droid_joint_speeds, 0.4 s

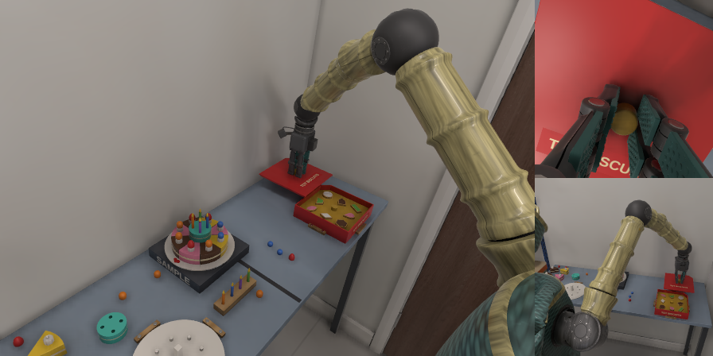R joints 132 8 -27 85 19 -50 134, 794 -531 85, 0 0 -100, 17 -99 0, 20. Torso joints 510. Base. Camera 224 387 714, 51 -67 -53, -75 -65 10

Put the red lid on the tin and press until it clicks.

[0.32, -0.02, -0.04, 0.64, -0.03, 0.33, -0.14, 1.00, 0.000, 0.000, 0.000, 0.000]
